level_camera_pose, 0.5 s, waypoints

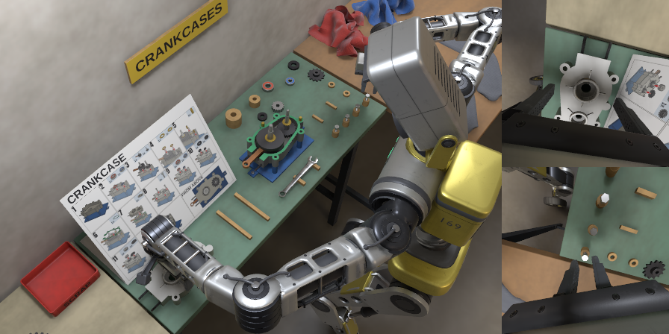R 361 1206 1105, 0 100 0, -98 0 19, 25. L -202 1220 513, 0 100 0, -75 0 66, 110. Base. Camera 1282, 0 83 56, 100 0 0
R590801526500600500402500519025 L450805378500600500425500566110 B500500500

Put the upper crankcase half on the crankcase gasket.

L450816379500600500425500566110
